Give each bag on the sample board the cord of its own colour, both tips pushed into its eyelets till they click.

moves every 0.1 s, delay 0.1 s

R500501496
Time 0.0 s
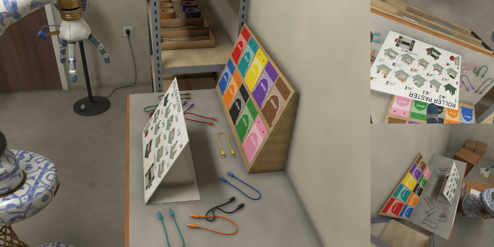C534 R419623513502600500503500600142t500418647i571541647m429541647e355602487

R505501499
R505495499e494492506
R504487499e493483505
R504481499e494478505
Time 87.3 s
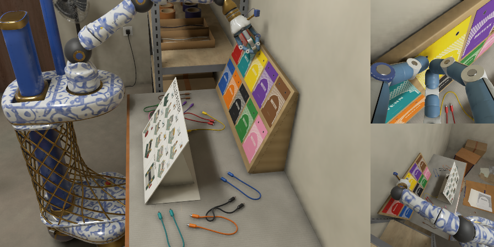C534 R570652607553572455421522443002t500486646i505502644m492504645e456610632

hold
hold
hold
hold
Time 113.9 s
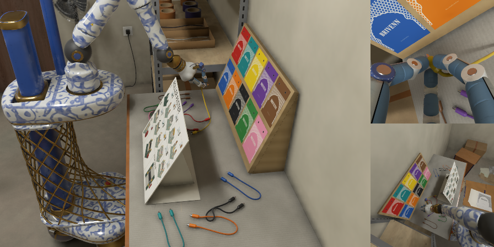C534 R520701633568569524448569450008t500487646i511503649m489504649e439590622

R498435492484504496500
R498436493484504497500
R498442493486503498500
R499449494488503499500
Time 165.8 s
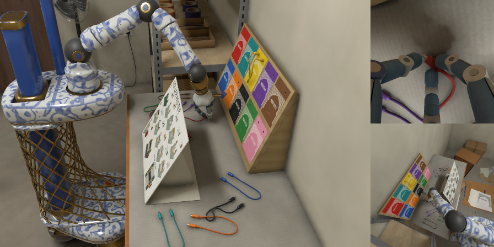C534 R524730607519595525443531424016t500477646i512505650m489505650e462618628

hold
R500500500
hold
R501499504500505500500
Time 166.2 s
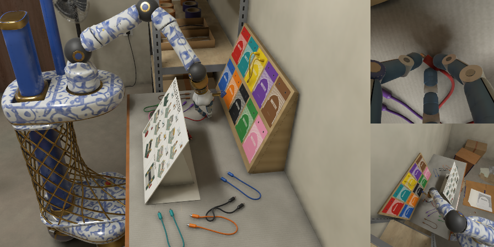C534 R524729607519595525443531424014t500477646i511504650m490503650e462618628

R501499510499513501500
R498498515499520501500e492496524
R494498518499524500500
R496500518499526500500
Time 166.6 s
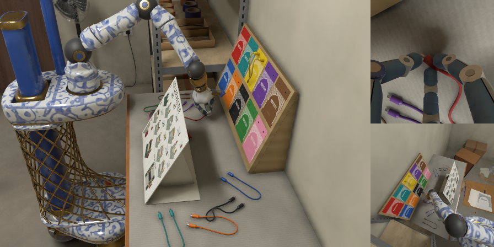C534 R524729611522595521430530435014t500477646i511504650m490503650e460617634

R501503516500527499500
R505507511500522499500
R507509506500514499500
R506509502500507500500
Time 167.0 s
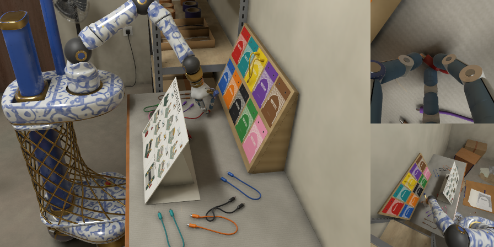C534 R524730617528595511411530466014t500477646i511504650m490503650e456616644

R504506501500502500500
R502504501
hold
hold
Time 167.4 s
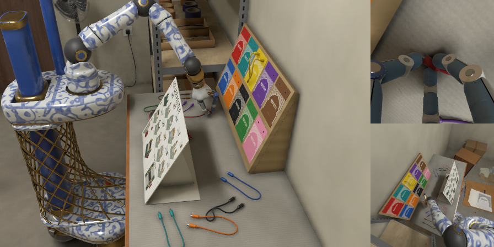C534 R525732618529595509409531472014t500477646i511503650m490503650e457618645

Rt500504500i504502500m494503500
Ri507504501m490506501
Ri509505501m490506500
Ri511507502m487508502
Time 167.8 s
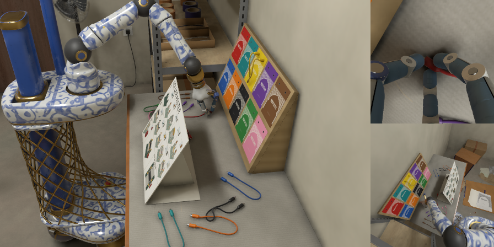C534 R526733618530595509409531472015t500481646i513503649m487504649e457619645

Ri511507503m487509503
Ri510507505m490507505
hold
hold
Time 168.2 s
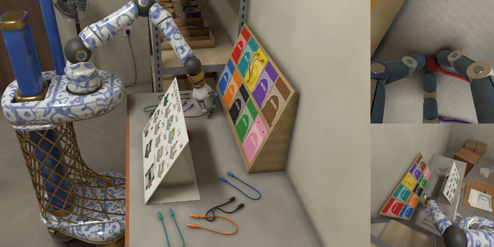C534 R526732618530595509409531472022t500481646i517506650m481507649e457618645

hold
hold
hold
hold
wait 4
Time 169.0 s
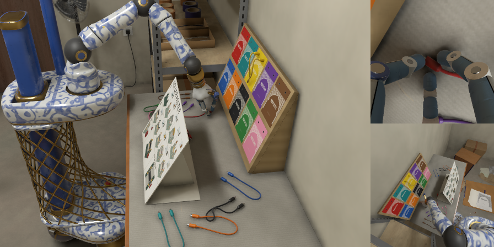C534 R526732618530595509409531472021t500481646i517505651m482507650e457618645

hold
hold
hold
hold
hold
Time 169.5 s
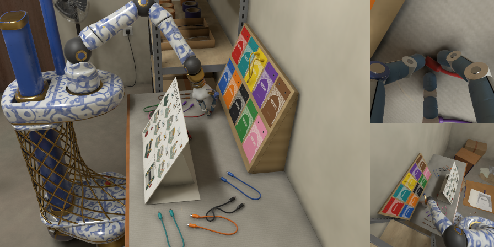C534 R526732618530595509409531472021t500481646i517505651m482507650e457618645

hold
hold
hold
hold
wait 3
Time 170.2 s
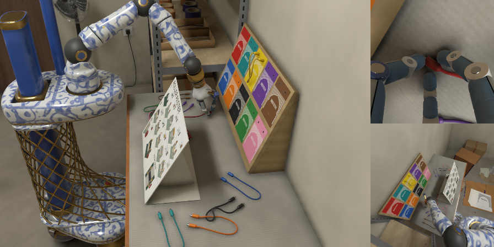C534 R526732618530595509409531472021t500481646i517505651m482507650e457618645

hold
hold
hold
hold
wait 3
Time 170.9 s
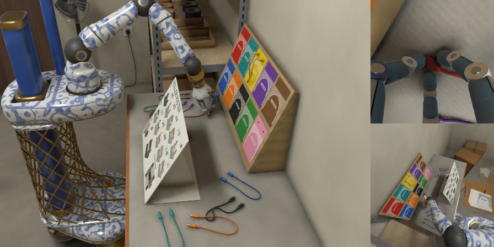C534 R526732618530595509409531472021t500481646i517505651m482507650e457618645

hold
hold
hold
hold
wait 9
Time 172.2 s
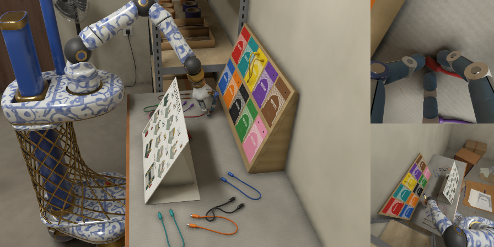C534 R526732618530595509409531472022t500481646i517505651m482507650e457618645

hold
hold
hold
hold
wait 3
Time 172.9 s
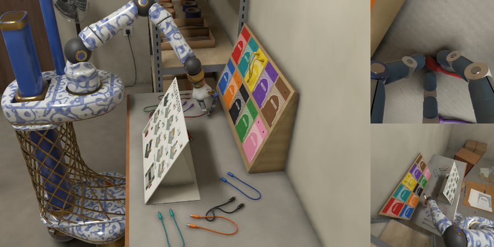C534 R526732618530595509409531472022t500481646i517505651m482507650e457618645

hold
hold
hold
hold
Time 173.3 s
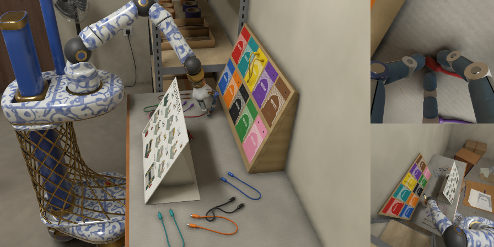C534 R526732618530595509409531472022t500481646i517505651m482507650e457618645

hold
R498501500i498499500m502499500
R497495499i499500500m501500500
R496481498t500499500i500500499m500500499
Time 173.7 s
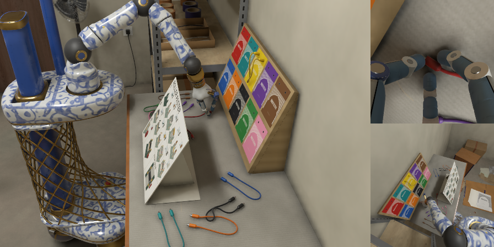C534 R526732618530595509409531472023t500481646i518506651m481507651e456618645

R493470498501499498500t500495500i504504498m496504498
R487475497504498491500t500496500i504505497m498503498e485469487
R483486495507497484500t500499500i501504497m500503498e487469475
R482497494507497482500t500502500i499502498m503501498e495482475
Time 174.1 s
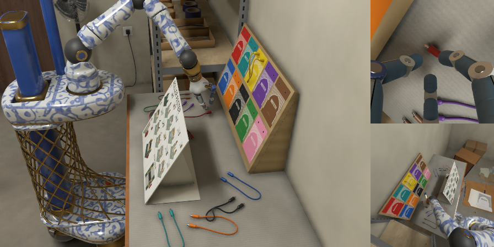C534 R522722617536593512412538471027t500478646i519508649m480509649e451608642

R486505494505497484500t500504500i498500499e503498486
R494505496502498490500e505504495
hold
Ri499500500
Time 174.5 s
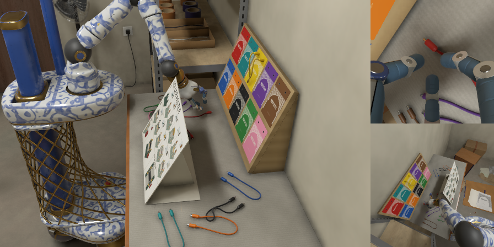C534 R517722615555581520424558472024t500481646i518510647m483510647e451604636

hold
hold
hold
hold
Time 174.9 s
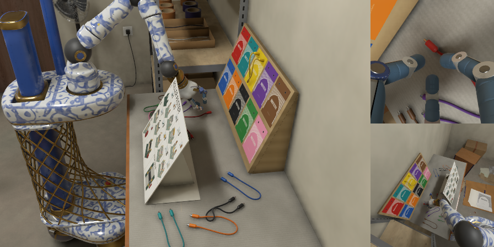C534 R517722615555581520424558471023t500481646i517510647m483510647e451604636

hold
R507510503503500494500
R514519505505501488500
R516522505504502487500
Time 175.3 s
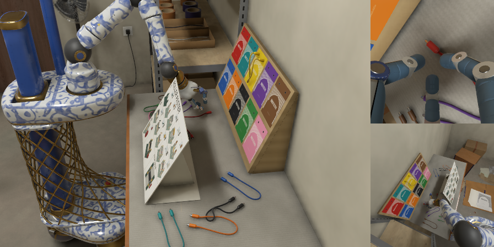C534 R519724616558579522426562473023t500481646i517510647m483510647e453607636

R514520504504501488500
R510516503503501492500
R506512502
R503507501500500499500
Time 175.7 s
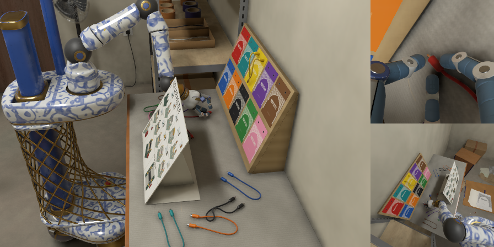C534 R525732618569567525436574478023t500481646i517510647m483510647e460620637

hold
Ri501503501m500503501
Ri501504501
Ri501505501m500505501
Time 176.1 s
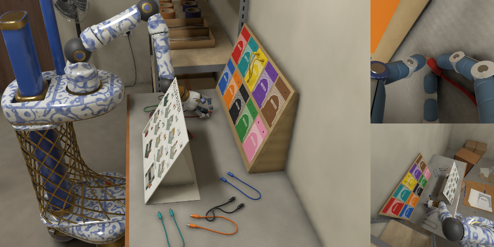C534 R526733618570567525437575478019t500481646i516506646m484507646e461621637

Ri502506501
Rm500506502
Ri502507502
Rt500505500i488495499m512495499
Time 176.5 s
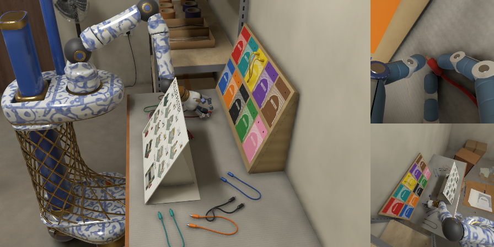C534 R526733618570567525437575478020t500481646i516507645m484507646e461621638

Ri487495497m514495497
Rm515496496
Rm519497491
Ri490499497
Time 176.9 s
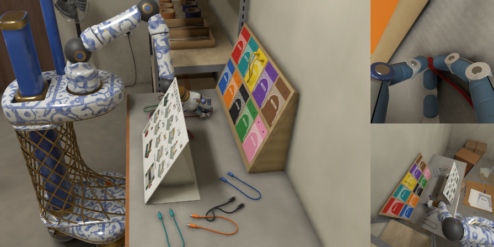C534 R526733618570567525437574478009t500486646i512503646m489503646e461622638

hold
Ri488500496m515499493
hold
hold
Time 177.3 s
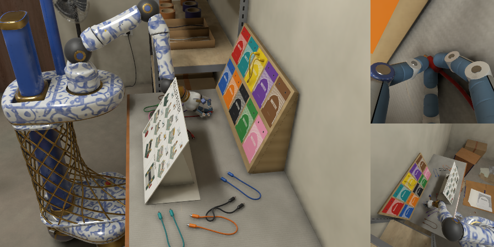C534 R526733618570567525437574478008t500486646i514502647m492502645e461622638

hold
R500497500
R500493500
R500489500
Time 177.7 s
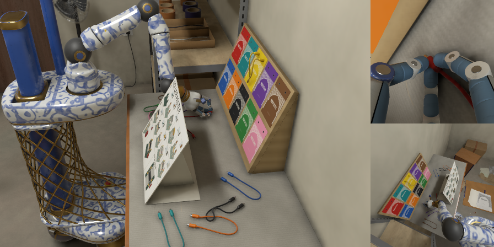C534 R526733618570567525437574478008t500486646i514503647m492502646e461621638

R500487500
R500486500
R501486500e494490502
R500492500
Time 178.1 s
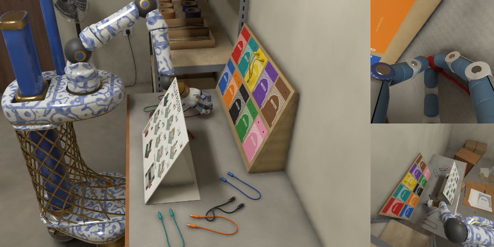C534 R526728618570567525437574478008t500486646i514503648m492503646e459616637

hold
hold
hold
hold
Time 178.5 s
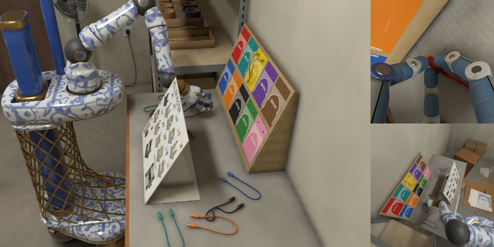C534 R526726618570567525437574478008t500486646i514503648m492503646e458615638

hold
hold
R500506500
R500513500
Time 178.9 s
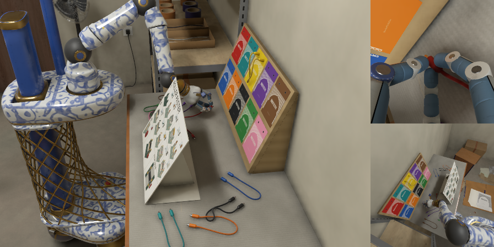C534 R526726618570567525437574478008t500486646i514503648m492503646e458615638

R500515500
R500514500
R500509500
hold
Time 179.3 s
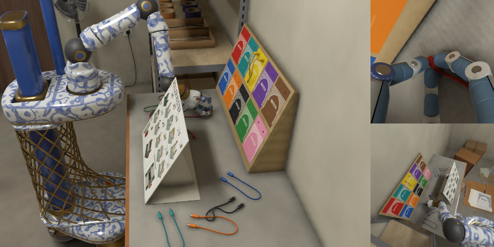C534 R526732618570567525437574478008t500486646i514503648m492503646e460620638

hold
hold
Rt500495500i504502500m493504499
Ri507504500m491505499
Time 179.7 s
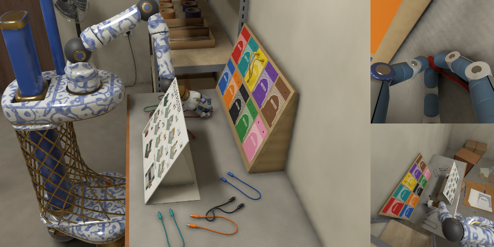C534 R526733618570567525437574478008t500486646i514503648m492503646e461621638

Ri509505500m491505499
Rt500498500i505504500m489506500
Ri499502499m496503501
Ri494502500m500501502
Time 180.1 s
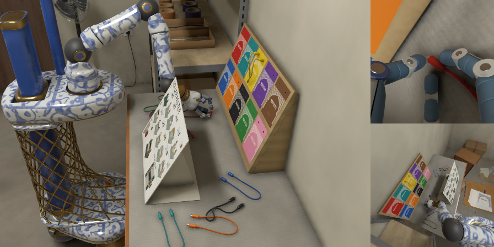C534 R526733618570567525437574478024t500481646i521507647m483508644e461621638

Ri491502500
Ri489502500m504500502
Rm505500501
Ri496501500m505501501
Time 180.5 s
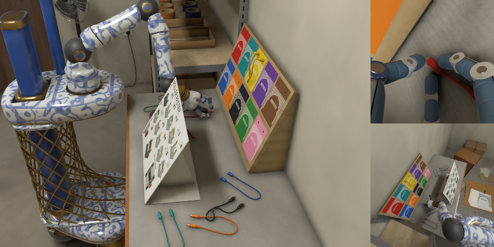C534 R526732618570567525437574478020t500481646i513508647m483509646e461621638

Ri504500500
Ri510500500m502503499
Ri511502500m500503499
R498496499i502500500m499501500
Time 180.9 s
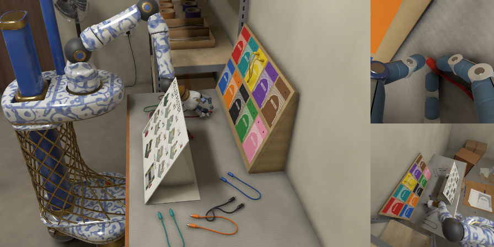C534 R526732618570567525437574478018t500481646i514508647m486508647e461621638

R494490498i493500500m498500501
R489480496499500500500t500498500i497502500m496500501
R484472495499500501500t500499500m497501500
R485476496497500509500t500501500i502501500m499501500
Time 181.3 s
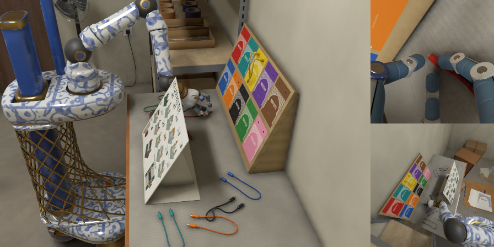C534 R523728617570567524437574478020t500481646i514509647m485509647e458616638

R489487498494500518500e479469496
R495493498494500516500e485480497
hold
hold
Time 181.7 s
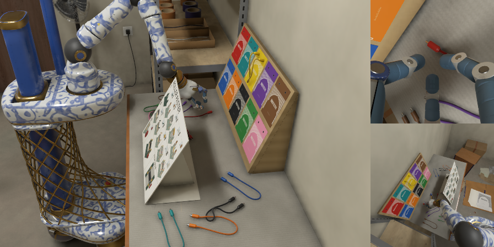C534 R518721616557580520425560473022t500481646i516510647m483510647e450604636

hold
hold
hold
hold
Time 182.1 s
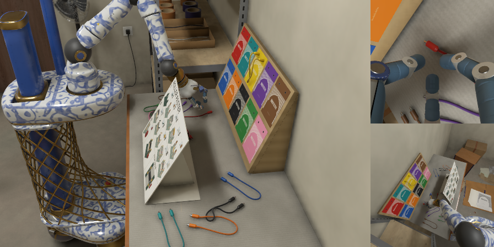C534 R518721615556581519424559473022t500482646i516510647m483510647e450603636

hold
R505498499499493505500
R509497499497487509500
R507498498497491506500
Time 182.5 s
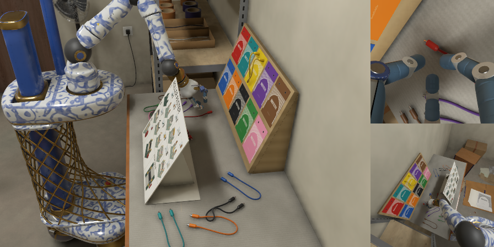C534 R519721616552583521423556469022t500482646i516510647m483510647e450603634

R502499499499497502500
hold
hold
hold
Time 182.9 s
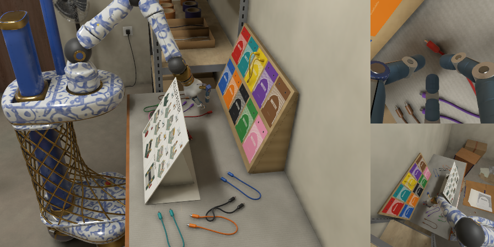C534 R520720615546586523423551461021t500482646i516510647m483510647e451603632

hold
hold
hold
R506511503503499495500
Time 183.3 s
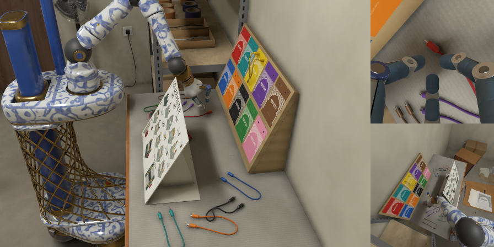C534 R520720615546586523423551462021t500482646i516510647m483510647e451603632

R511522505506499489500
R513525505506500488500
R511523504505500489500
R508518503504500492500
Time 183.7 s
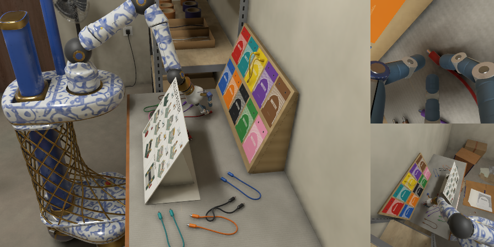C534 R525729617557577529431564465021t500482646i516510647m484510647e457611630

R505513502e509518503
R502507501e504509504
Rt500499500
Ri502503501
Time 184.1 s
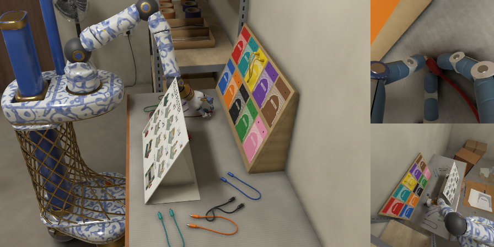C534 R527733618561573531435568467019t500482646i515507646m484507646e461618631

Ri502504501m499504501
Ri503505501m499505501
Ri503505502m498506501
R501502501i503506502m498506502
